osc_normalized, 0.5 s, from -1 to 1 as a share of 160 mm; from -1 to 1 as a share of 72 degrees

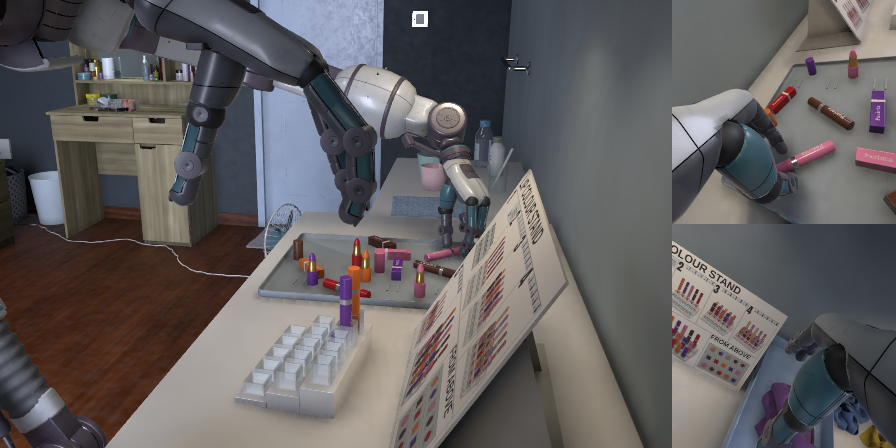R 622 -309 332, 0 0 -100, 100 0 0, 119, tips 21 -14 152, 30 130 154, 6 130 155. L 741 492 31, -12 -12 -99, -70 72 0, 16, tips 22 -32 153, 23 -84 155, 9 -54 93. Base. Camera 793 -796 462, -22 93 -30, 97 23 0

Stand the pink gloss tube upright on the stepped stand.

[0.000, 0.000, 0.000, 0.000, 0.000, 0.000, -1.00, 0.000, 0.000, 0.000, 0.000, 0.000, 0.000, 0.000, 0.000, 0.000, 0.001, -0.001, -0.037, 0.000, 0.000, 0.000, 0.74, 0.000, -0.006, 0.000, -0.002, 0.009, -0.005, 0.000, 0.000, 0.000, 0.000, 0.000, 0.000]
